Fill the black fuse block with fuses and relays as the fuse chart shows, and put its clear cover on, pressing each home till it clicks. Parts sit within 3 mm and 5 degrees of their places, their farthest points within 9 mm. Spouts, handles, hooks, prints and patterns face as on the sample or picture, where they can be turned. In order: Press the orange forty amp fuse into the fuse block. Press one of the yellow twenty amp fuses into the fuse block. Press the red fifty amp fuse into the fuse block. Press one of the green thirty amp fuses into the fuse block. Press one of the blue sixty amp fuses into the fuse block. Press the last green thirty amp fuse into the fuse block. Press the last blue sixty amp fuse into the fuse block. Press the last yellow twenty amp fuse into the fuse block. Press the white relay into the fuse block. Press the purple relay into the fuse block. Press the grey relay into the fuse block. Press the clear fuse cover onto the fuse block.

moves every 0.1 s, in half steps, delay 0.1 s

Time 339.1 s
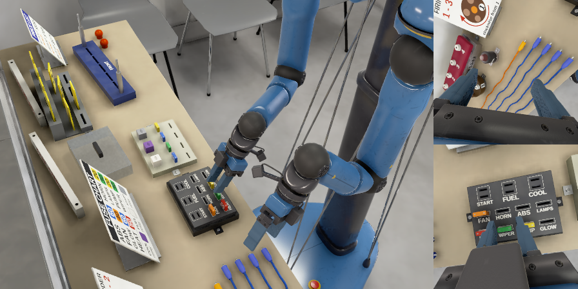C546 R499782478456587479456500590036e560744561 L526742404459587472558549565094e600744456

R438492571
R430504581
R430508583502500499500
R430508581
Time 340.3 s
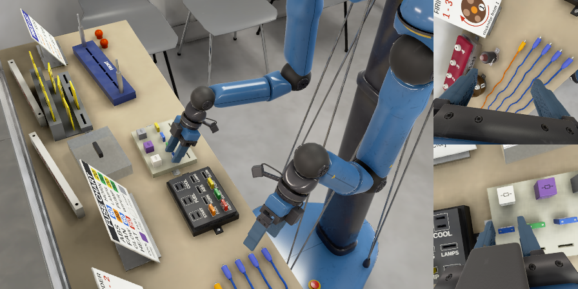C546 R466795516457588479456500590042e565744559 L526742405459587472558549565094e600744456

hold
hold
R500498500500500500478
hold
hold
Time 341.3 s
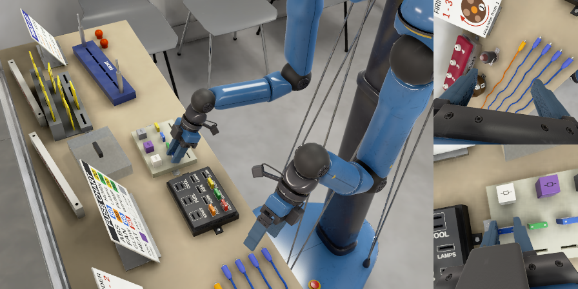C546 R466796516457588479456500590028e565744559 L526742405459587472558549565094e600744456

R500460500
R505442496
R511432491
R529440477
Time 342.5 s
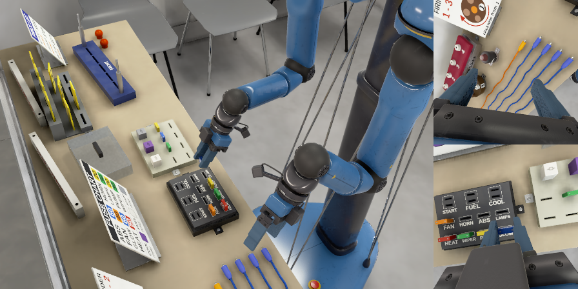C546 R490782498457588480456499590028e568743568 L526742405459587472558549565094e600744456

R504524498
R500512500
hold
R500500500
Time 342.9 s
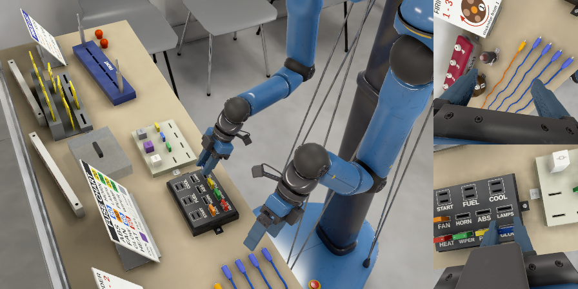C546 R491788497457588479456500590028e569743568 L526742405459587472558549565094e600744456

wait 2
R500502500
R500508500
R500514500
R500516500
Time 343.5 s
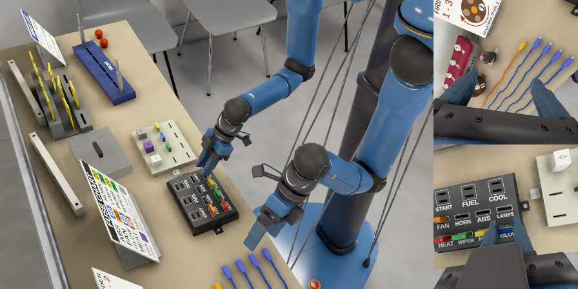C546 R491789497457588479456500590028e569743568 L526742405459587472558549565094e600744456

R501520502
R501524502
R501526502
R501530502
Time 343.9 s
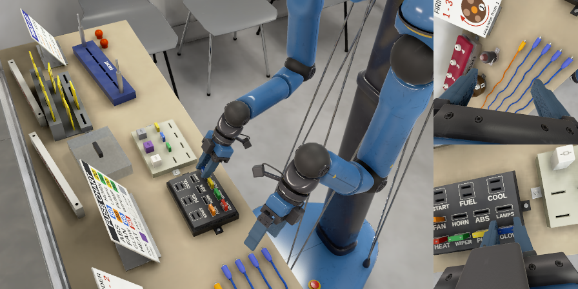C546 R491791497456587479456500590028e569743569 L526742405458586472558549565094e600744456

R499530503
hold
hold
R501508502
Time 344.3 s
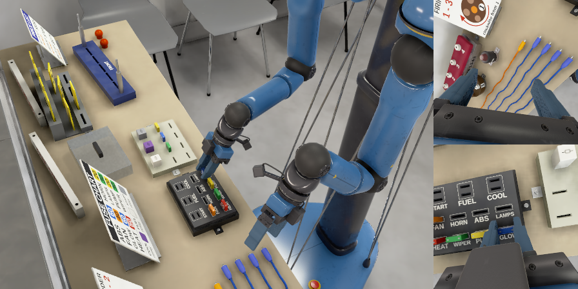C546 R491792497456587479456500590028e569743569 L527742405458586472558549565094e600744456

R501496502
R501494502
hold
hold
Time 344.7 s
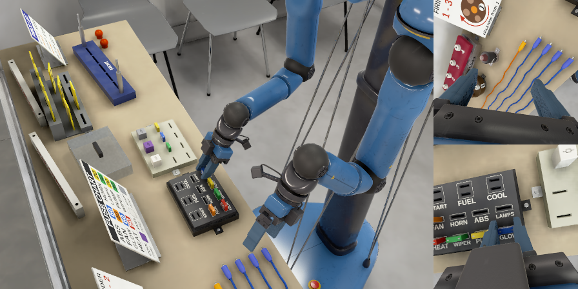C546 R490792497458588479456500590028e569743569 L526743404459587472558549565094e600744456

R503498501
hold
hold
hold
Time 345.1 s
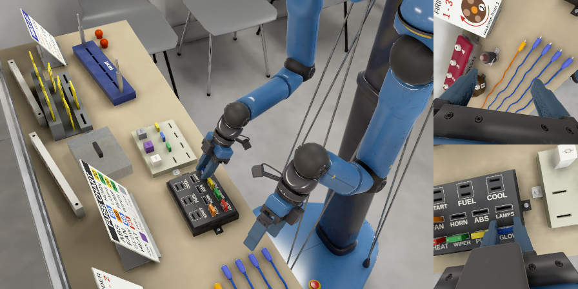C546 R491792497457588479456500590028e569743569 L526742405459587472558549565094e600744456

R500500500500500500500
hold
hold
hold
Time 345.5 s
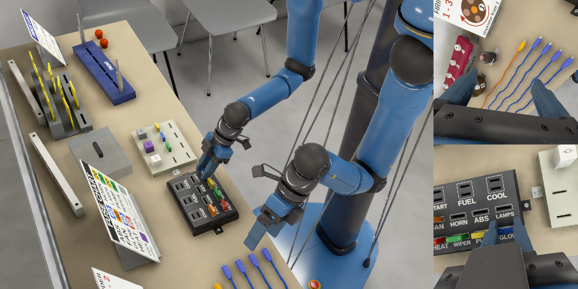C546 R491792497457588479456500590028e569743569 L526742405459586472558549565094e600744456

R500500500500500500510
R500500500500500500508
hold
hold
R500498500
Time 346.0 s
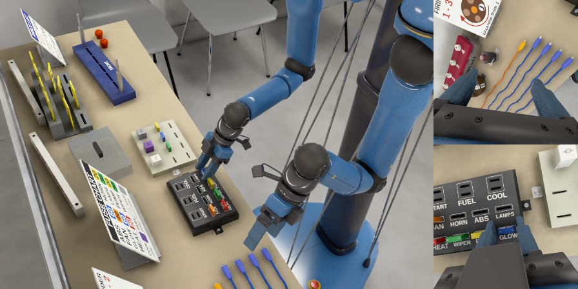C546 R491792497457588479456500590038e569743569 L526742405459587472558549565094e600744456

R501480502
R501450502
R489442511
R474452526500500500506
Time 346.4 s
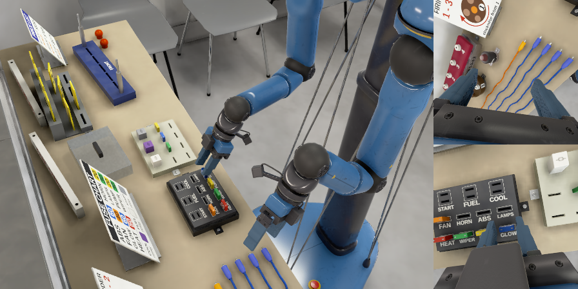C546 R490785497457588479456500590036e569743569 L526742405459587472558549565094e600744456

R457472544
R442492559
R434504566
R433508569
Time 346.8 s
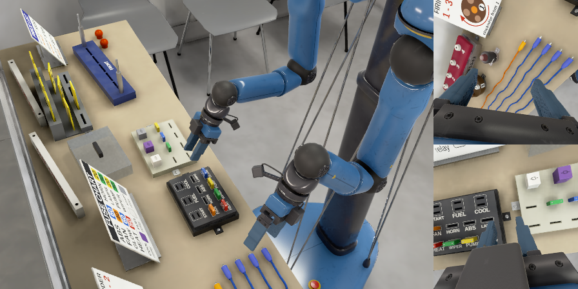C546 R480780508457588479456500590040e570743565 L526742405459586472558549565094e600744456

R433512569
R435514568
R445524560501502502500
R455538547
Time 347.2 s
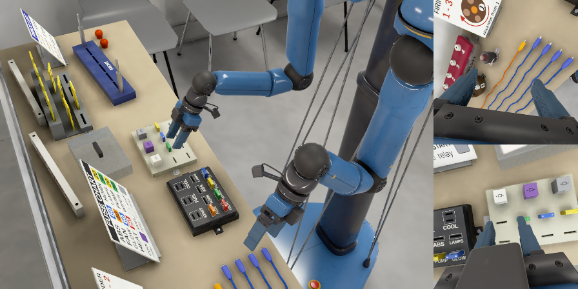C546 R465783523457588479456500590042e567744559 L526742405459587472558549565094e600744456

R473548529501500502500
R489548511
R501538502
R502524499
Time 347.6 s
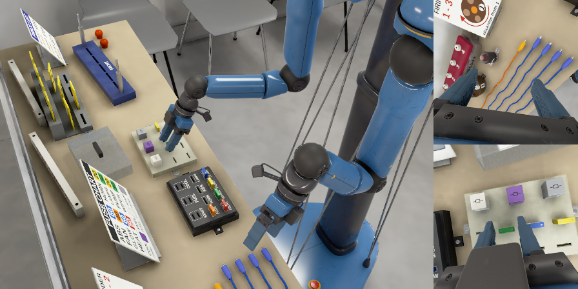C546 R460794528456587479456500590042e564744558 L526742405459587472558549565094e600744456

R502514499
hold
hold
R500498500500500500478
hold
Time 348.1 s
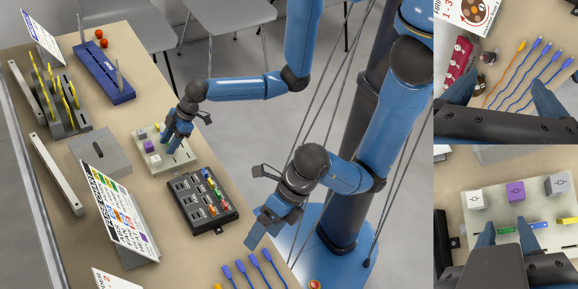C546 R460796528456587479456500590042e564744558 L526742405459587472558549565094e600744456

R500500500
hold
hold
hold
hold
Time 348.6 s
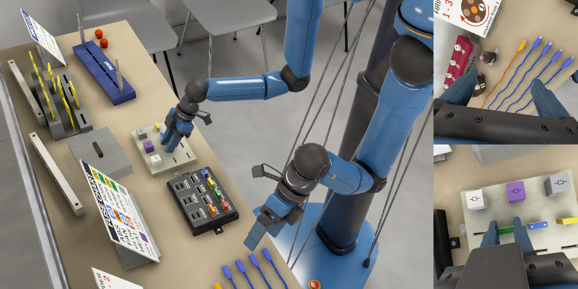C546 R460796528456587479456500590028e564744558 L526742405459587472558549565094e600744456

R500484500
R500458500
R506438493
R511426480
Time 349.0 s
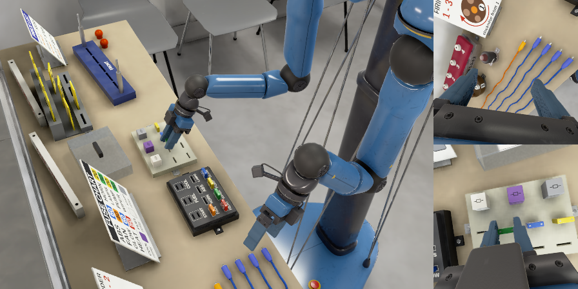C546 R460790528456587479456500590028e564744558 L526742405459587472558549565094e600744456

R525438457
R542462429
R552482411
R556492405
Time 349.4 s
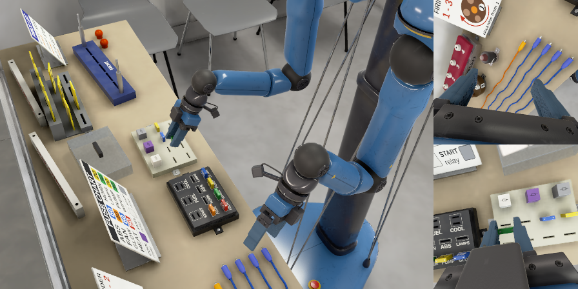C546 R467779516456587479456499590028e565744559 L526742405459587472558549565094e600744456

R555502408
R553510413
R542524433
R526538459
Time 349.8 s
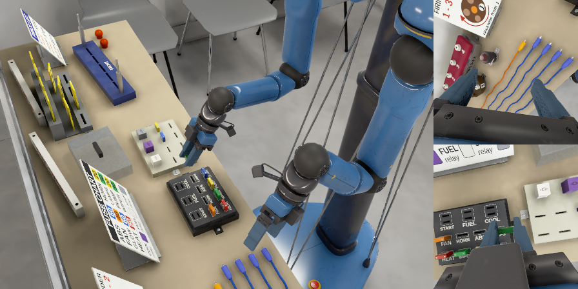C546 R479780496456587479456499590028e564744561 L526742405459587472558549565094e600744456

R511540480
R504532494
R500518500
R500506500
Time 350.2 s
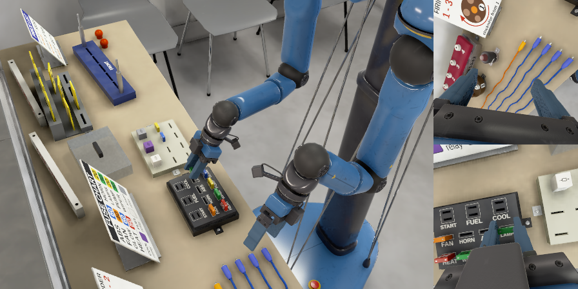C546 R482787492456587479456500590028e563744562 L526742405459587472558549565094e600744456

hold
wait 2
R500504500
R500512500
R500516500
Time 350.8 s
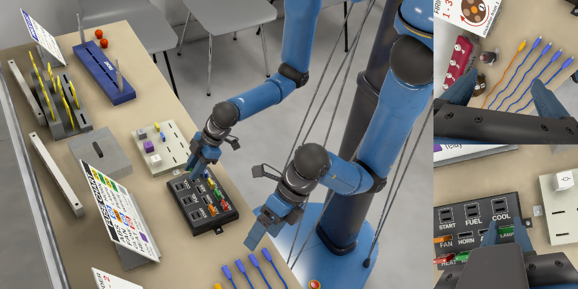C546 R482788492456587479456500590028e563744562 L526742405459587472558549565094e600744456

R500516500
R501520502
R501524502
R501526502
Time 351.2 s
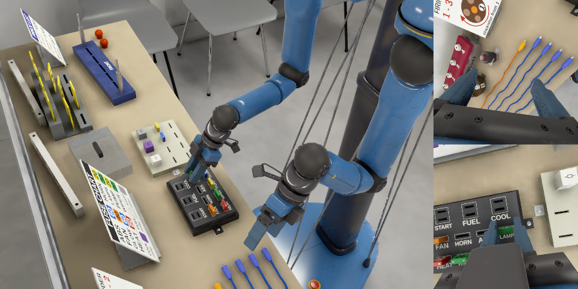C546 R482791492456587479456500590028e563744562 L526742405459586472558549565094e600744456

R501528502
hold
hold
R501508502
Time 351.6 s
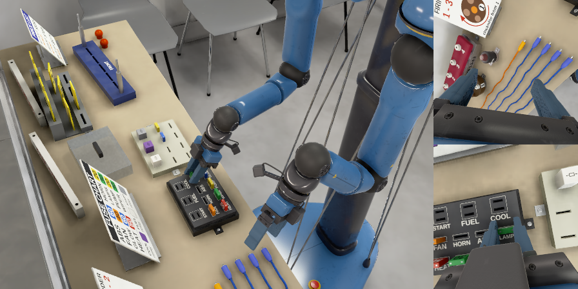C546 R482792492455587478456500590028e563744562 L527742405458586472558549565094e600744456

R501496502
R501494502
hold
hold
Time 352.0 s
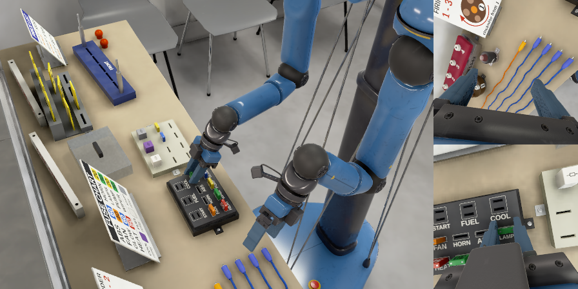C546 R481792492457588479456500590028e563744562 L526743404459587472558549565094e600744456

R503498501500500500500
hold
hold
hold
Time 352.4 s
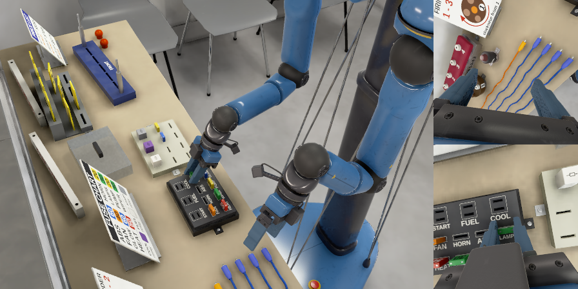C546 R482792492456587479456500590028e563744562 L526742404459587472558549565094e600744456

R500498500500500500500
hold
hold
hold
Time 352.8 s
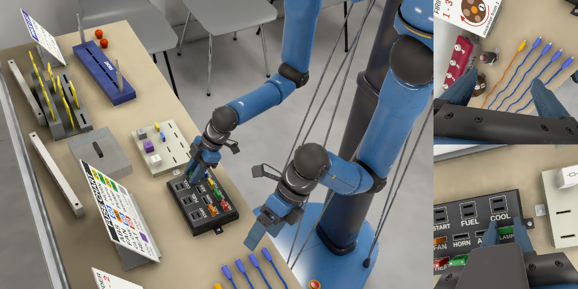C546 R481792492456587479456500590028e563744562 L526742405459587472558549565094e600744456

R500498500500500500510
R500498500500500500508
hold
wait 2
R501482502
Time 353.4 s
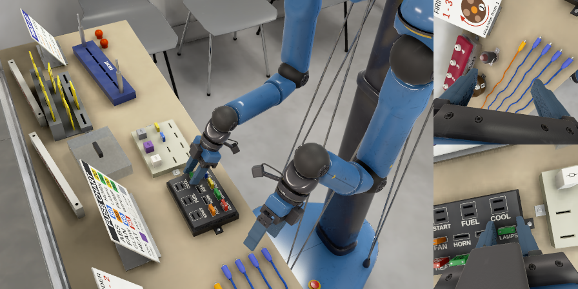C546 R481792492456587479456500590036e563744562 L526742405459587472558549565094e600744456

R501452502
R492442516
R477450540500500500506
R464470565
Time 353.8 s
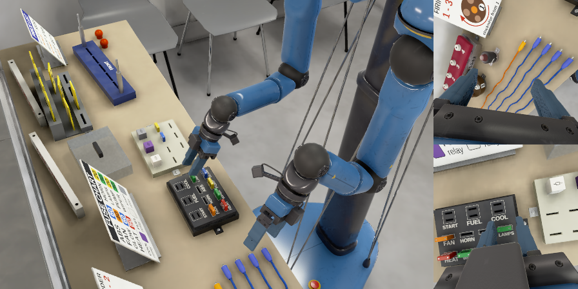C546 R480782495456587479456500590036e563744561 L526742404459587472558549565094e600744456

R453492585
R448506593
R447508596
R447508596501502502500
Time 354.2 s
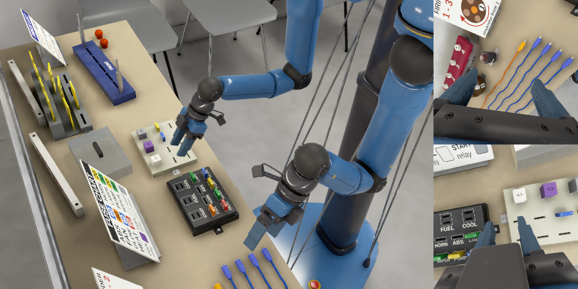C546 R469781514457587478456500590042e566744561 L526742405459587472558549565094e600744456

R446510594
R448518589
R452530583
R468544559
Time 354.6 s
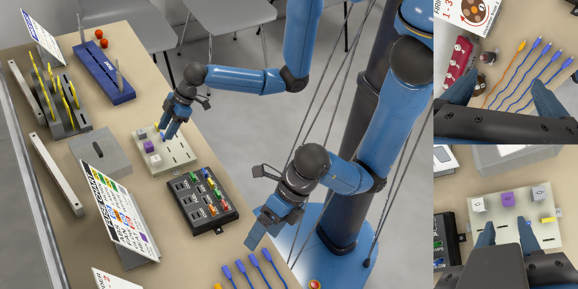C546 R458784534456587478456500590042e563744557 L526742404459587472558549565094e600744456

R485554526
R496550506500500500500
R500534500
R502518499
